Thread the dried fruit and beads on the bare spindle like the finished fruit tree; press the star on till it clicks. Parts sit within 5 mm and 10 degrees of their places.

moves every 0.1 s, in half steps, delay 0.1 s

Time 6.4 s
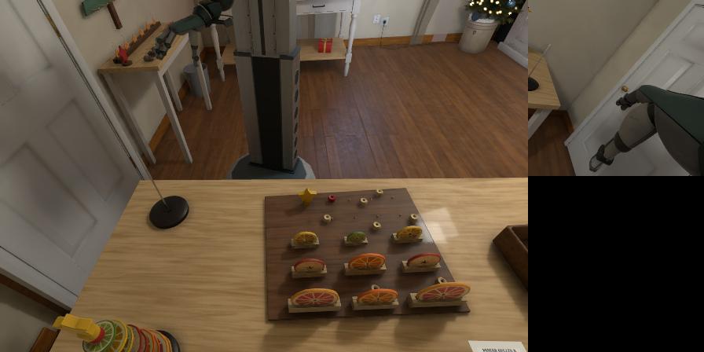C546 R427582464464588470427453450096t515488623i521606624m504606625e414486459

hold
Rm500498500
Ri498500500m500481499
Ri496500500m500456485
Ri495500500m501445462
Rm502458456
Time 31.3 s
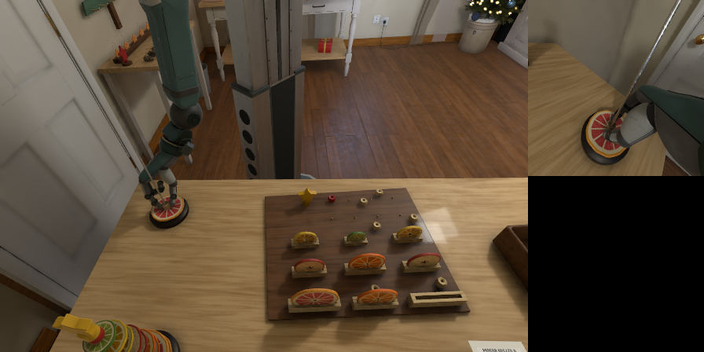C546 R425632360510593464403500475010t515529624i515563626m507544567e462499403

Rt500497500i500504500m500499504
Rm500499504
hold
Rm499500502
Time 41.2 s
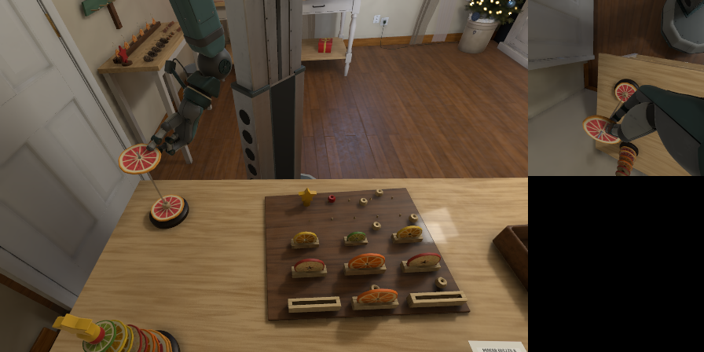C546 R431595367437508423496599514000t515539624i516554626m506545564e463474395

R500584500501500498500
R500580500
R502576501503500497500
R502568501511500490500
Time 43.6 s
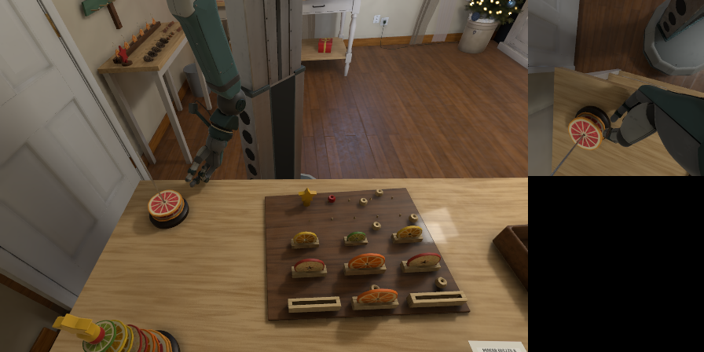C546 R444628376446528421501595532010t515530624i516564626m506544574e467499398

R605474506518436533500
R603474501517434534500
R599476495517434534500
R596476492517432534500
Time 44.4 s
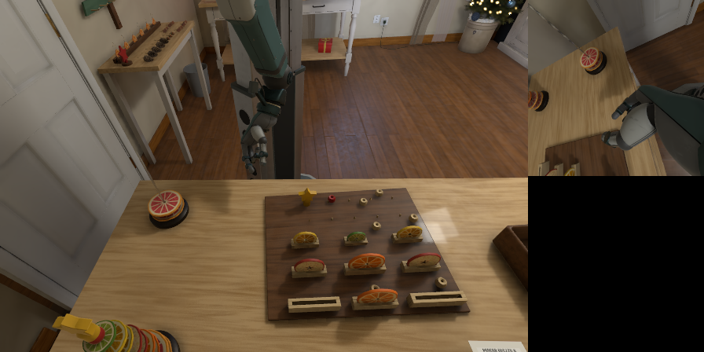C546 R489618377516542411428566519017t515524624i516569626m506543575e486500384

R590488482507432536500
R589490479505432537500
R588494477505434537500
R589500475502434538500
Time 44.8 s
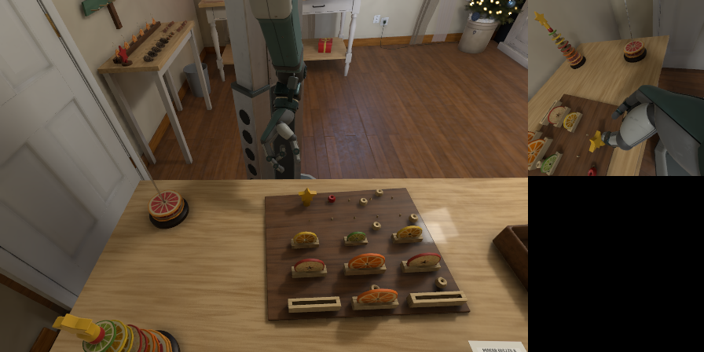C546 R509616374543556429412543481017t515524624i516569626m506543575e501499378

R590504473500434538500
R589512468499434539500
R591520465498434539500
R589532464495440535500
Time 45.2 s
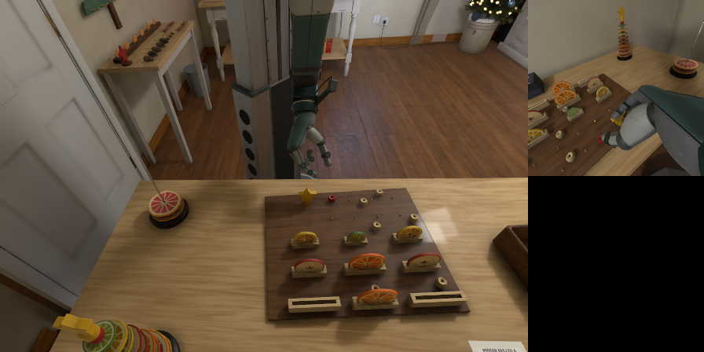C546 R528618369553572455423518439017t515524624i516569626m506543575e519497374

R585544464495446531500
R568546472497460521500
R546540482498478510500
R522524490498490504500
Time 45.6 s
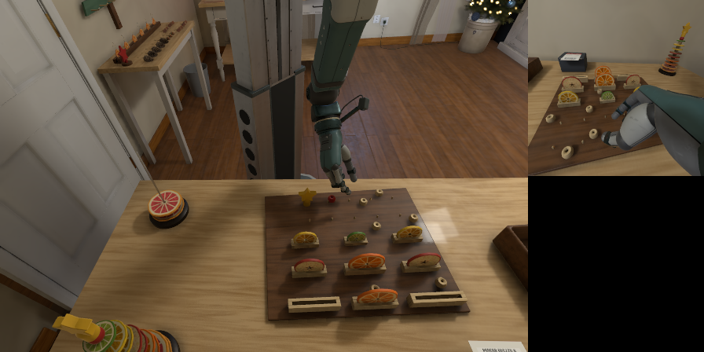C546 R545627362550582473451501413017t515524624i516569626m506543575e534501376

hold
hold
hold
hold
R509516495500498500500
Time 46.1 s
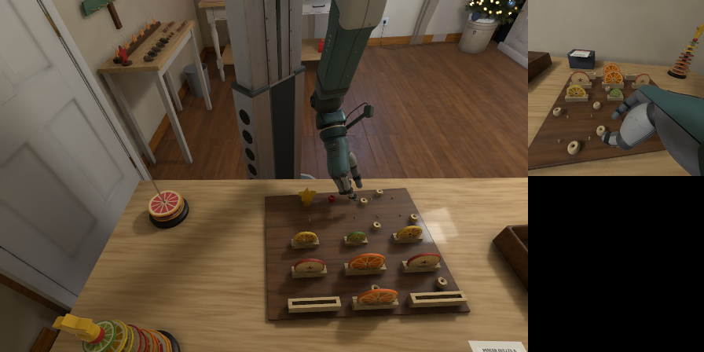C546 R548630361550583474455500411017t515524624i516569626m506543575e536503377

R519532491500496500500
R522534490500494500500
R519528491t500506500i499494500
R510516493500498500500
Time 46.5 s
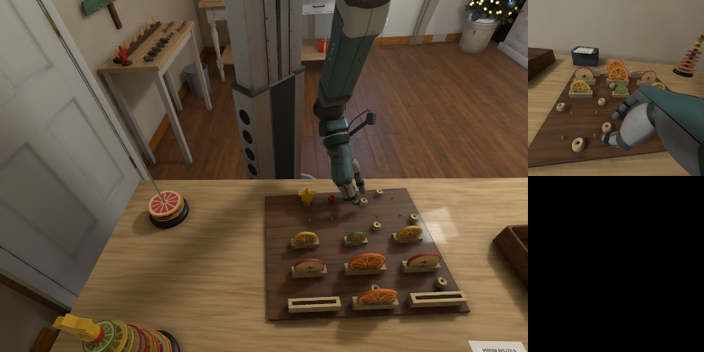C546 R551635360550583476457500410017t515524624i516569626m506543575e538507380

R503506499i500493500
Rt500504500i501493500
Rt500504500i501492499
Rt500500499i500496499
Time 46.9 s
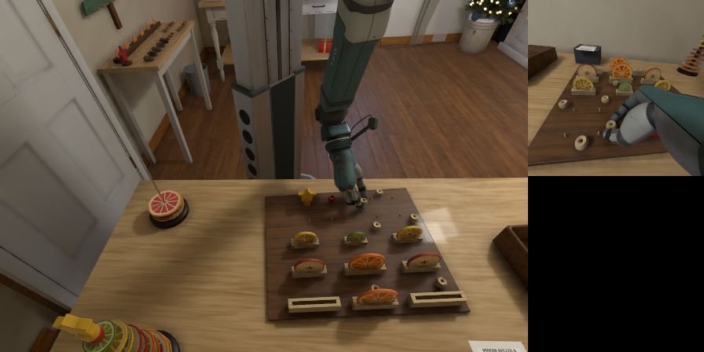C546 R553637359551583476458500409008t515530624i515563626m506543574e539509381

Rt500504499i501494498m500500498
Rm500500497
Ri501496499m500500497
Rm500500497
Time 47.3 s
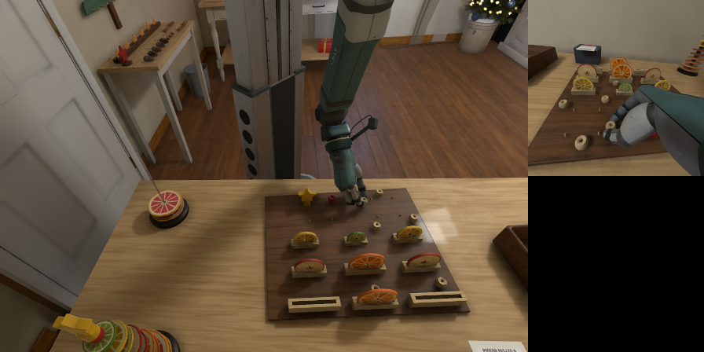C546 R553637359551583477458500409007t515529624i516560626m506543573e539509381

R500498500m500500497
R500490500
R497478501
R487464500500504500500
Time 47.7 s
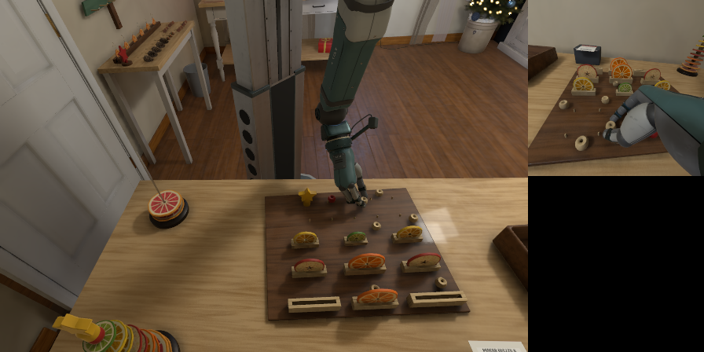C546 R553636359551583476458500409007t515530625i516560626m507544569e539508380

R469452501500510500500
R440444501500518500500
R415440503500524500500
R402440503500530500500t501505499i500496499m500500499
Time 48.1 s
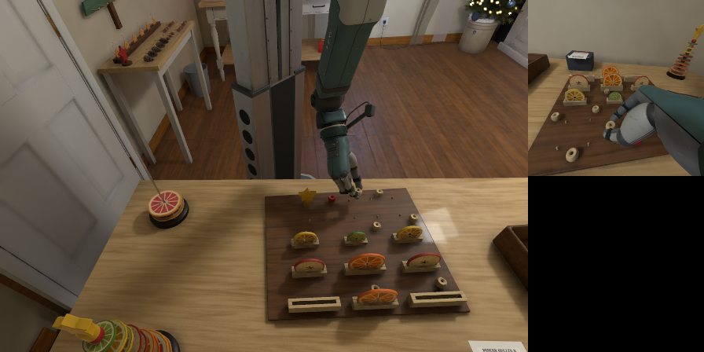C546 R545626359549583473452500412007t515530625i516560626m507543569e534500376

R395444504500532500500
R392448505500532500500i500495499
R388450504500532500500t502506498m500500499
R388452504500532500500i501494498
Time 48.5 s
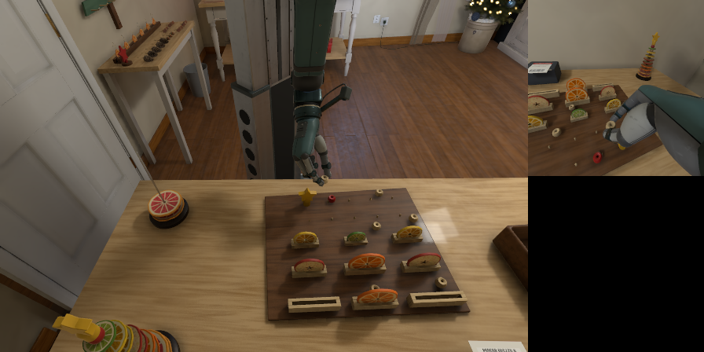C546 R523614360542583462433500426007t515530625i515561626m507544568e515489373

R388452504500532500500m500501498
R386454503500532500500t500505499
R386454503500530500500
R388456504499530502500
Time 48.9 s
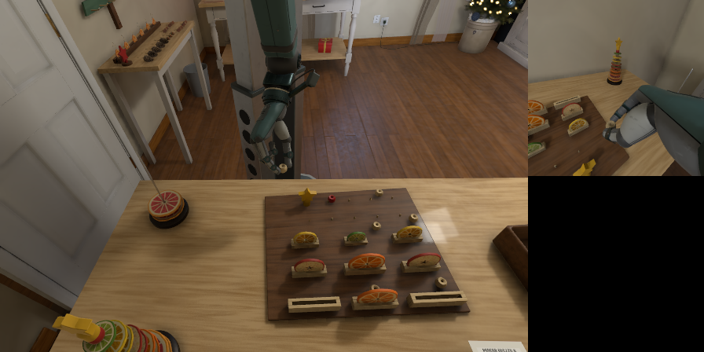C546 R499603360532583454417500444007t516530624i516560626m507544567e495478375

R386456505499528502500
R386458505500528500500
R386458505500526500500t500504499i500496499
R386460505502524501500m500499501
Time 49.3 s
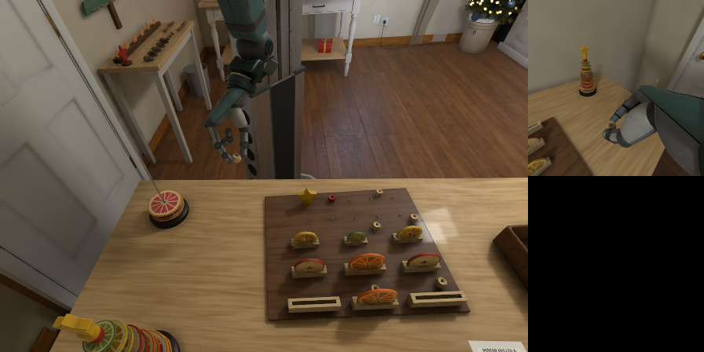C546 R474594360521583448407500463007t516530624i516560626m507545566e479466383

R385462506502522501500t501505499
R383462506500522500500
R384466504499520502500
R390474504500518500500
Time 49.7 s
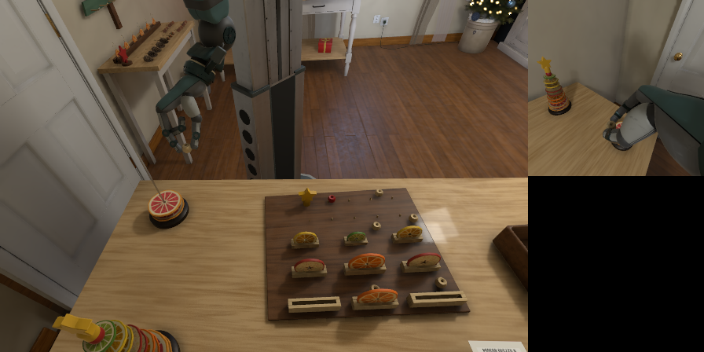C546 R449585360511583445402500480007t516530624i515560626m507544567e467455394

R401480505500516500500
R425494505500512500500
R451508506
R476508504501502503500
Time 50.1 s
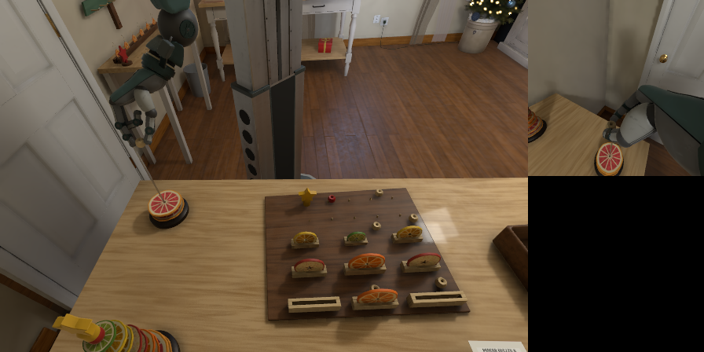C546 R428581360505583444400501492007t516530624i515561626m507544567e461452401

hold
hold
hold
hold
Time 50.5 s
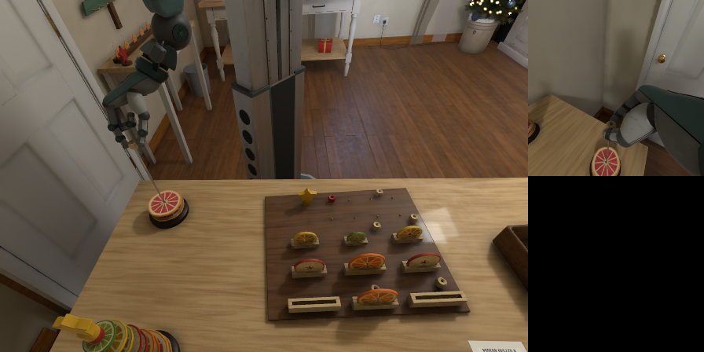C546 R425582361504583444400500493007t516530624i515561626m507544567e460453402

R498510499
R498520499
R498520499
R498520499498502499500
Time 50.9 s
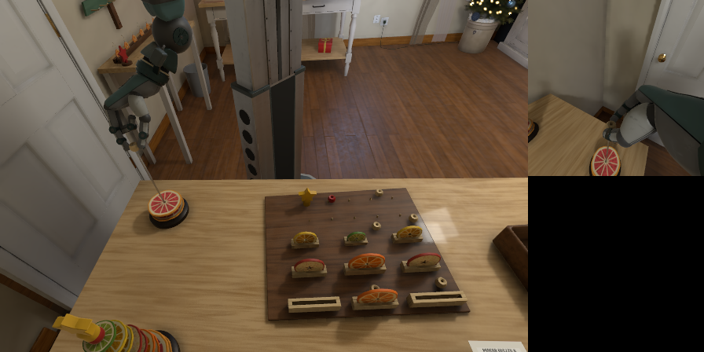C546 R425584361504583445400500493007t516530624i515561626m507544567e460455402

R500530500
R500544500500500500500
R502564501
R500582500
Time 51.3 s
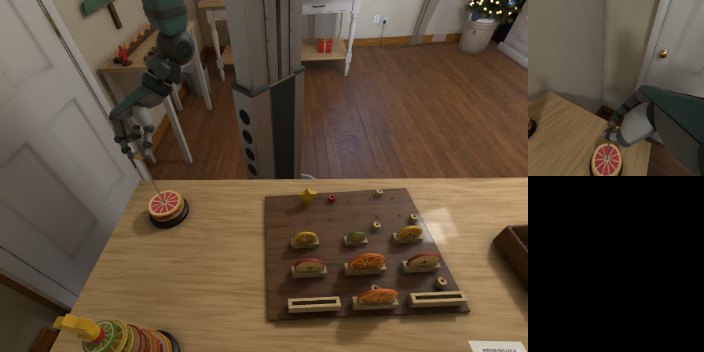C546 R425591360504583444400500493007t516530624i515561626m507544567e459462401

R499590502
R499592502
R499592502
R499588502
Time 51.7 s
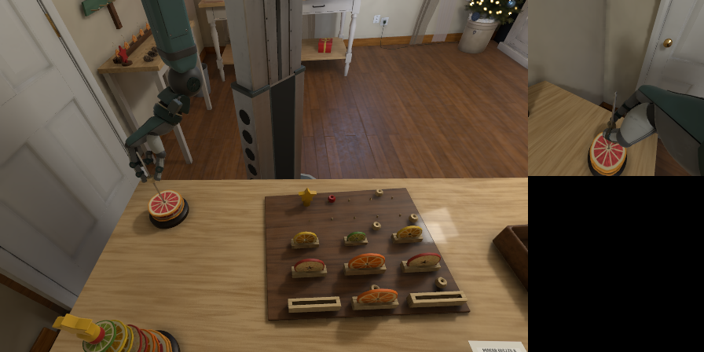C546 R425610360504583444400500493007t516530624i515561626m507544567e459481401

R499574502t500505499i501495499
R501556503t500504499i501496499
R498528504t500501500i500499500
R498508504t500499500i500501500
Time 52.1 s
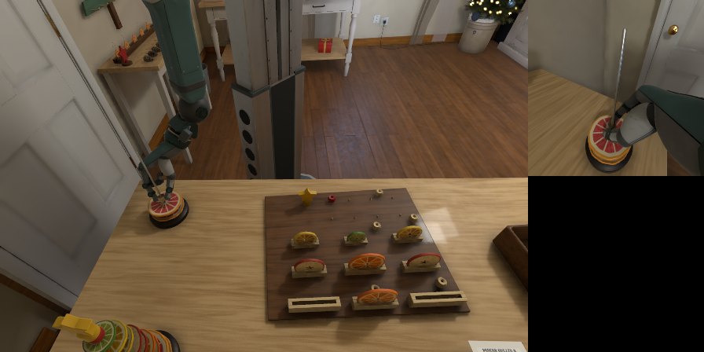C546 R425627360504583444400500493007t516530624i516561626m507544567e461498403

Rt500496500i499503500
R500500500t500495500i499505500
Rt500493500i499509499m500500502
Rt500497500i500507499m500501503
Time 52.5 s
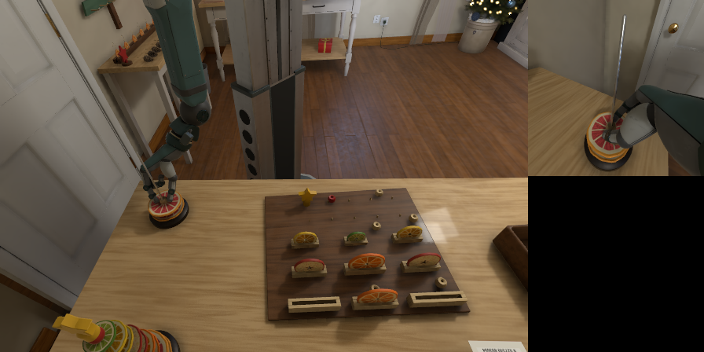C546 R425628361504583444400500493011t515527624i515563626m507544567e462499403

Ri500504500m500501504
hold
Ri500499500
Rm499500502
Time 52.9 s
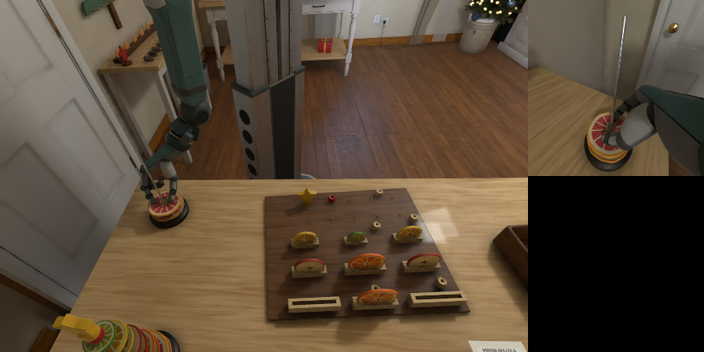C546 R425628360504583444400500493018t515524624i515570626m507544571e462499403

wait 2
R499482513500502500500m500499501
R500464524500504500500
R504456530m500499501
R514456531502502501500m500500501
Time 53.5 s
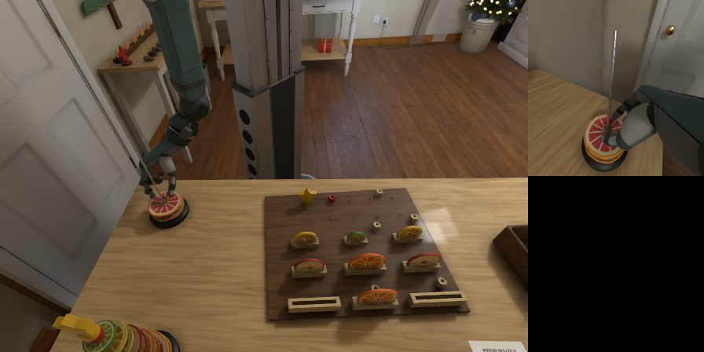C546 R425624363503583444400500495017t515524624i515569625m506544573e460495403

R539460525506494501500t500504499i500496499m500500499
R566466515510484502500t500503500i500497500m500500501
R593472499514474504500t500503500i500497500m500500499
R609480484514466504500t500504499i501496499m500500497
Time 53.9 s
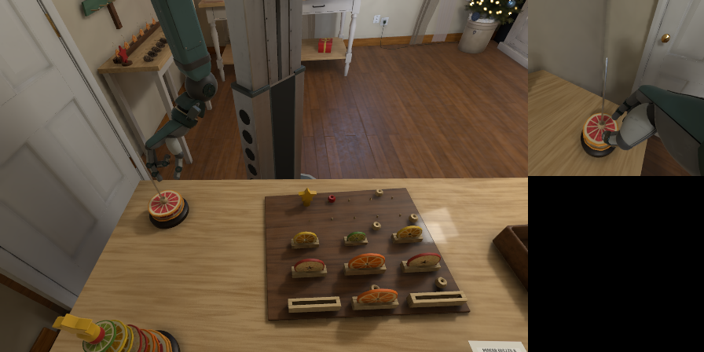C546 R433615369504585448400499490014t516526624i515567625m506543573e459484401

R616486468515460505500t500501500i500499500m500501500
R615490456515458507500t500504499i500496499m500500499
R615494447513456506500t500499500i500501500m500500502
R614494440512454508500t500503500i500497500m500500499
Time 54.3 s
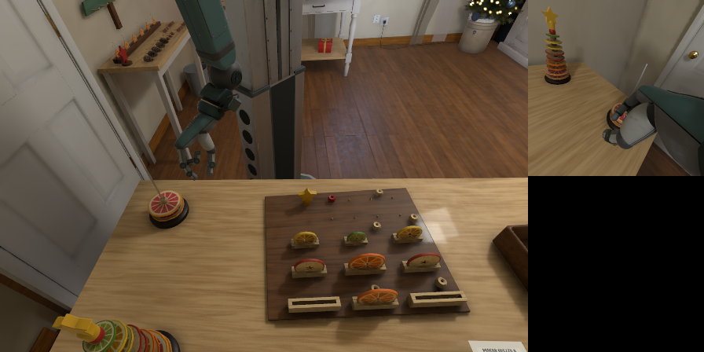C546 R457612364513591460407497463010t516529624i516565625m506544572e469479391

R612494435512454508500t499497501i499503501m500500502
R611496432510454507500
R609496431509454509500
R608496429508454510500t500499500
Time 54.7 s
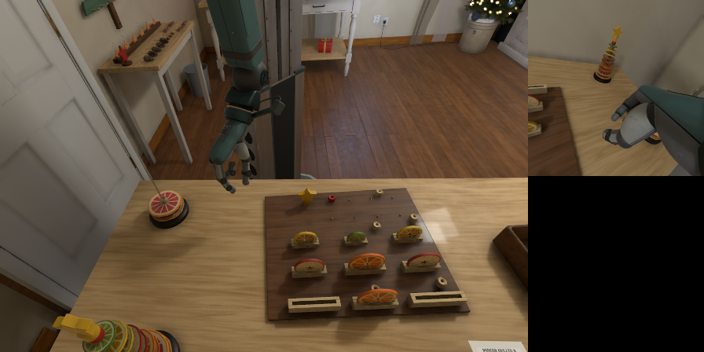C546 R480611352519595474426497433011t515528624i515566625m506543574e486475379

R606498428508456510500
R607498426507458510500
R608498429507458510500
R610498429507458510500
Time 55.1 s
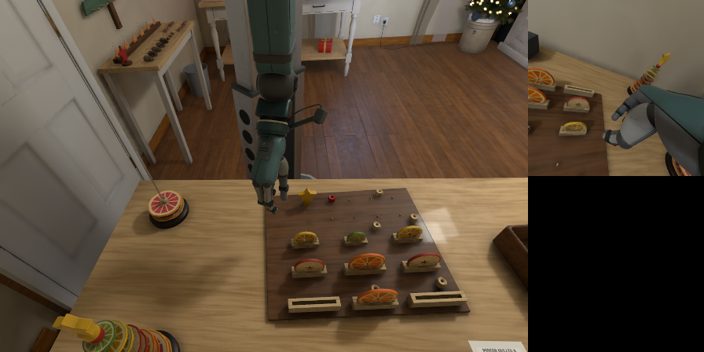C546 R502610337518597486452496412013t515527624i515567625m506543574e504473373

R609500431507460510500
R607504435506462511500
R605510440504464511500
R597514448502468510500
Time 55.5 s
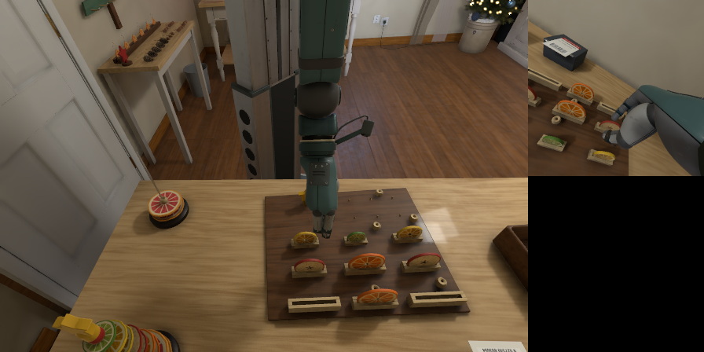C546 R525611323512599496481499402013t515527624i515567625m506543574e521473371

R574518464503476508500
R547522480503486503500
R522514490499494502500
R508504497
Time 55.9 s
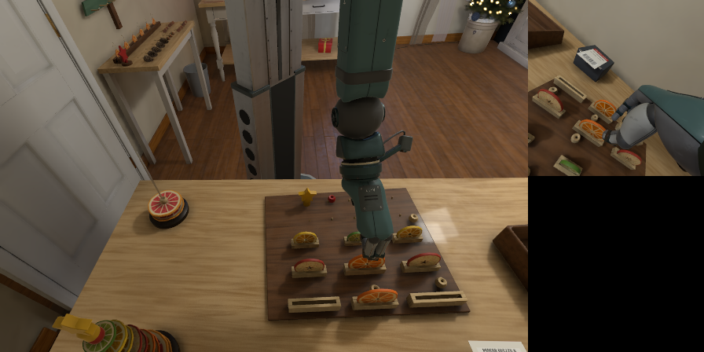C546 R540615314506600501500501400013t515527624i515567625m506543574e531479371

hold
hold
R502520501500500500500
R502538501
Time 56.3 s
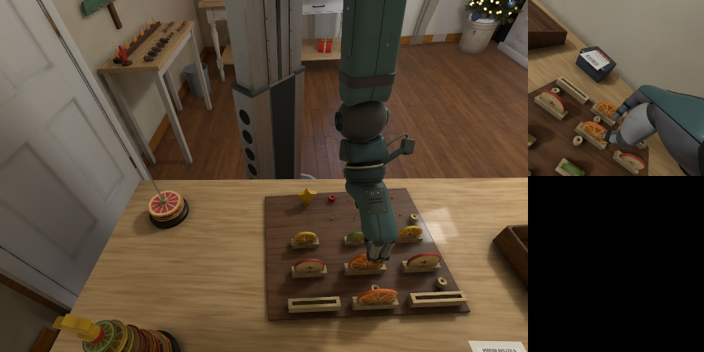C546 R541615314506600500501500400013t515527624i515567625m506543574e531480371

R502542501
R502536501t500505500i500495500
R502522501
Ri501494500
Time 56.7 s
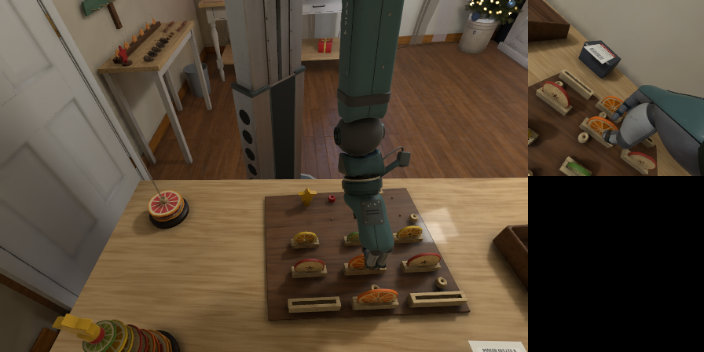C546 R542624314506600500501500400012t515528624i515566626m506543574e532488372

Rt500504500i501494500
Rt500504500i501494500
Rt500504500i501494500
Rt500504500i501494500
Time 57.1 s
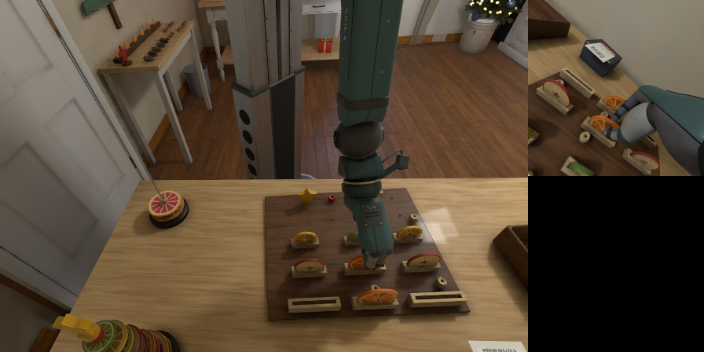C546 R542625314506600500501500400002t515534624i516558626m506543574e532489373

Rt500504500i501494500
Rt500504500
Rt500502499i500496498
Rt501506497i501493497m500500498
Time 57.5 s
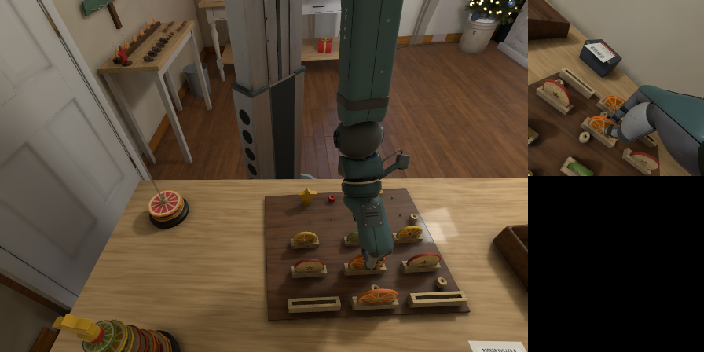C546 R542624314507600500501500400000t515537625i517553626m506543574e532489373

Rt501511496i501491496m500500497
R500496500t501513496i501493497m500500497
R500478500m500500497
R499458502t501512496m500500497
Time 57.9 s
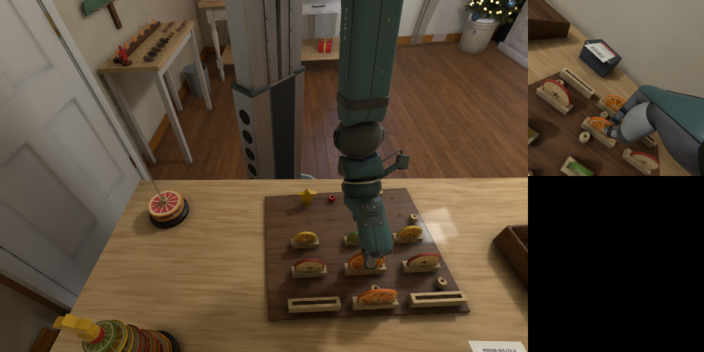C546 R542624314506600500501500400000t515535624i517550625m506543572e532489373

R489450506500508496500m500500497
R475452511501520489500
R452456522498538479500m500500497
R430458532498552471500
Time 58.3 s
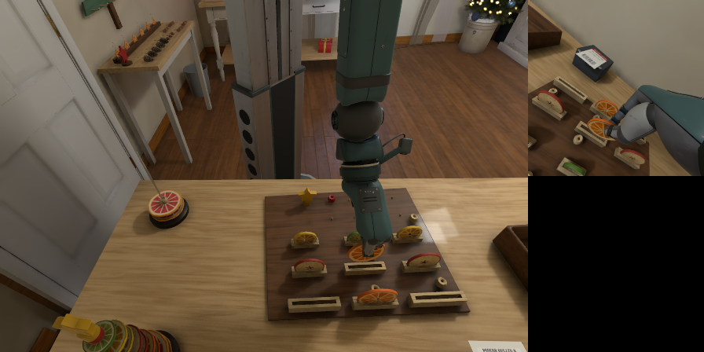C546 R540614315510599499494500400000t515535624i517550625m506543568e530479371

R419460538496562465500
R415464540493564464500i501495498m500500497
R413470541493566464500
R413474541491566463500
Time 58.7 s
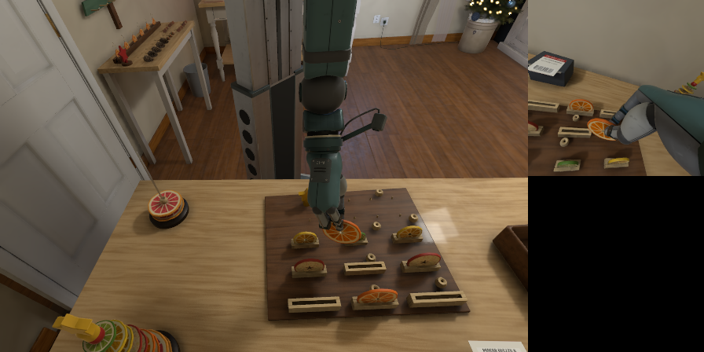C546 R524605322532594486453503412000t515535624i517550625m506543565e519469371

R415476542489566462500m500501499
R416476545489564462500
R416478545486564463500
R416478543484564462500
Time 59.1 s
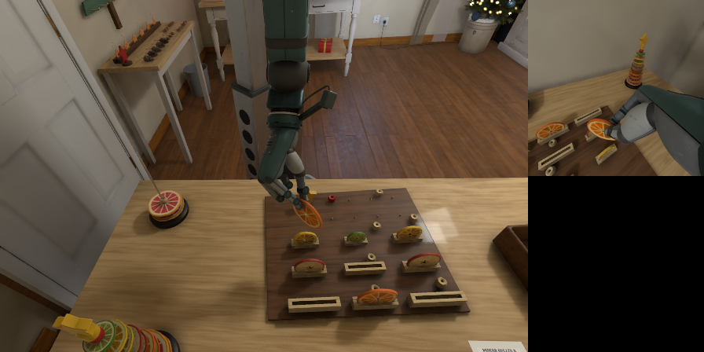C546 R507599331544580460419517444000t515535624i517550625m506544563e506466372

R416480543482564463500
R416480543482564463500
R418482544480562462500
R420482545477562463500
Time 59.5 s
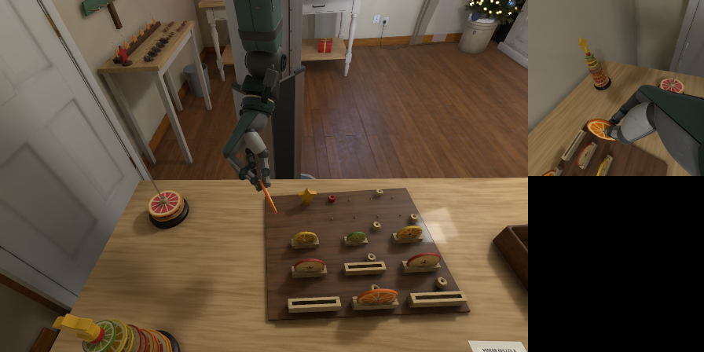C546 R489594339538561430409538483000t515535624i517550625m506544563e493465376

R420484545476562462500
R419484542476562462500
R419484542473562463500t503512496
R419484542470560464500
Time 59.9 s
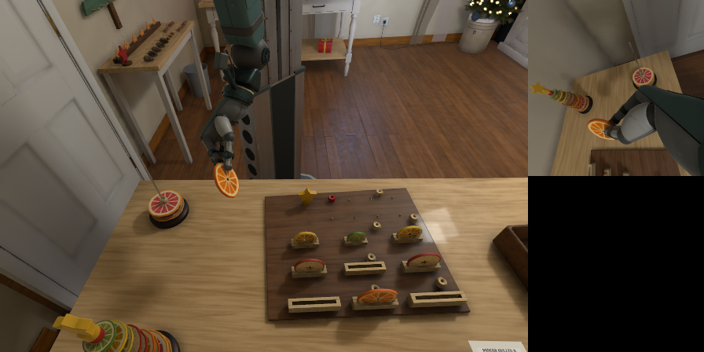C546 R471589347514539409423562515000t515535624i517550625m506544563e482466381

R419484542468560463500
R419486542468560465500
R417488541466558464500
R418490539465558466500
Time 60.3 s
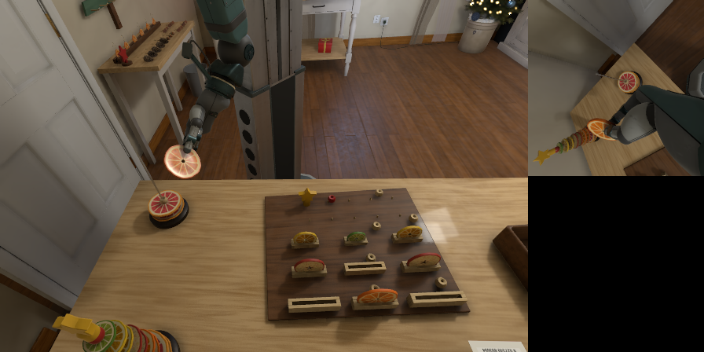C546 R452585355478517404453585526000t515535624i517550625m506544563e473466387

R422494535466554469500
R432500533469546472500
R449510525476534480500
R468516516484522486500
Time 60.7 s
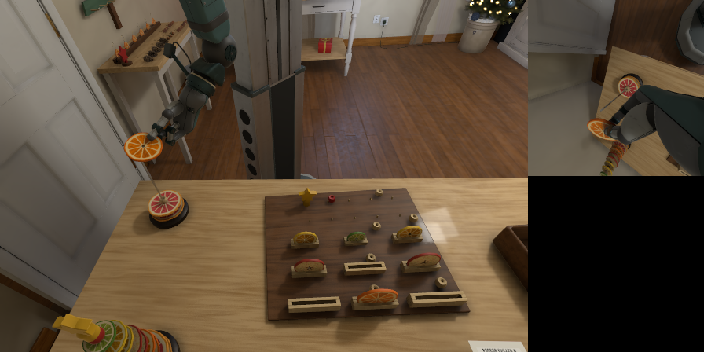C546 R435583363445503417484598515000t515535624i517550625m506544563e465466394

R485512509
hold
R499500502500500500500
R500500500
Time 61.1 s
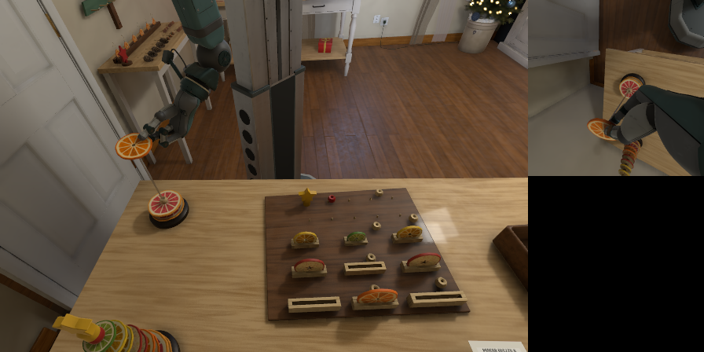C546 R430585366436501423491599509000t515535624i517550625m506544563e463468395

R500502500
R500508500
R498516499
R498518499t503513496i501496498
R500518500
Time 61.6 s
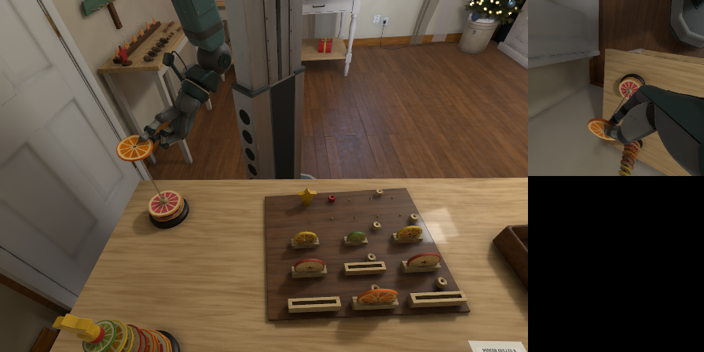C546 R430587365436501423491599509000t515535624i517550625m506544563e463470395

R500518500
R500522500
R502538501
R500556500
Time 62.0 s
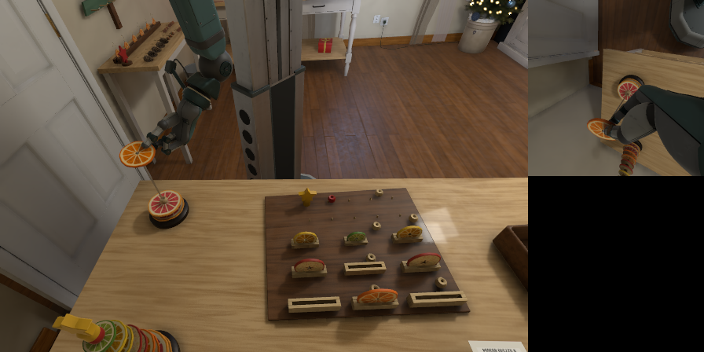C546 R430592365436501423491599509000t516536624i518550625m506544563e463474395

R500570500
R500578500
R502572501501500498500
R501564503504500495500
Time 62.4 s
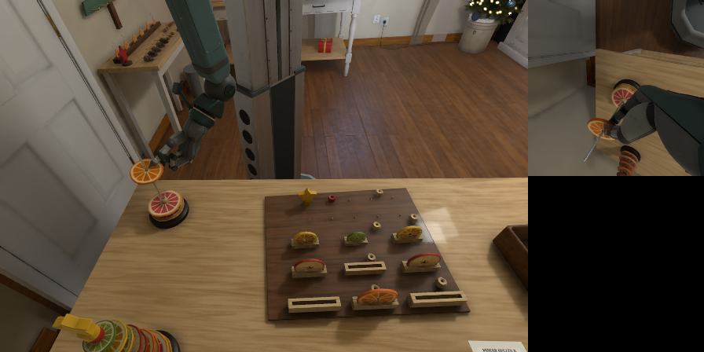C546 R430606365437501423491599509000t516536624i518550625m506544563e464489396

R501558503512500488500
R500554500517500482500
R500546500517500482500
R500532500516500485500t502510497i500497499
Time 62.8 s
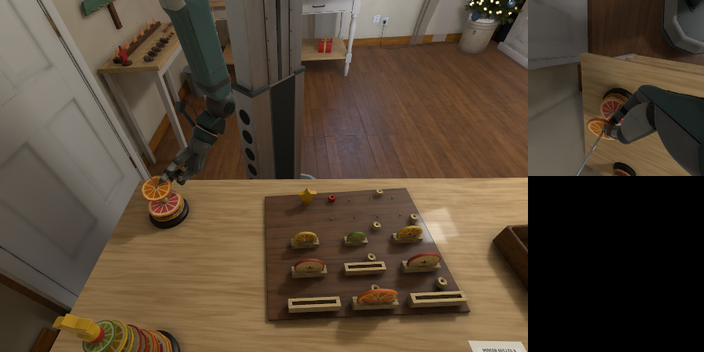C546 R430620366437511423499599516000t516536624i518550625m506544563e466497398

R500516500t501503499i500499500
R498506499503500497500t500499500i500501500
Rt500497500i500503501
Rt500495500i499504501
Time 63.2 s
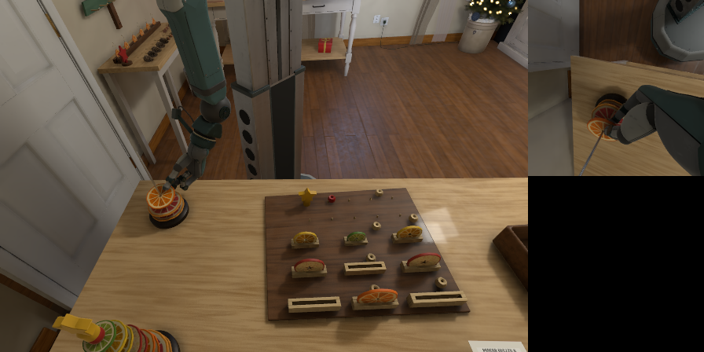C546 R430625365438521424505597523000t515535624i517551626m506544563e466498398

Rt500492500i497517502m500499505
Rt500494500i498512500m500500506
Rt499500500i499507499m500501507
Rt500505500m500500503
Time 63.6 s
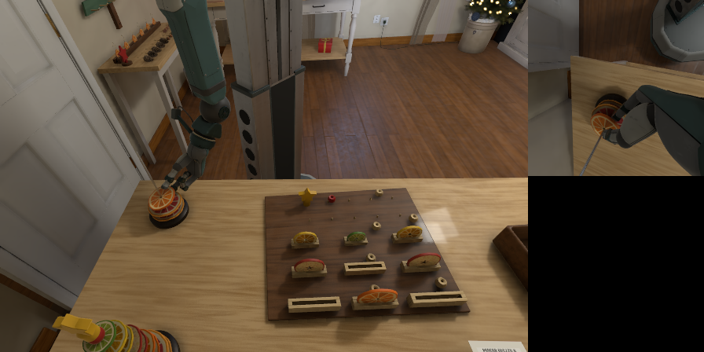C546 R430625365438521424505597523010t515527624i515562628m506544567e466498398

Ri500499499m500500502
Rm500500502
Rm500500502
Rt500501500m500500502
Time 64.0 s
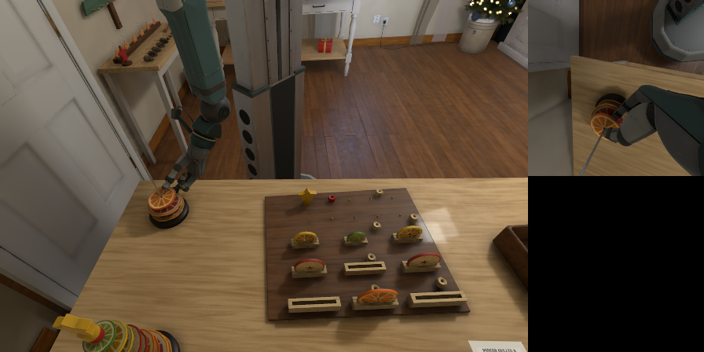C546 R430625365438521424505597523006t515532624i516561626m506544571e466498398

Rm500500502
R503500503
R516500518m500499501
R529500533
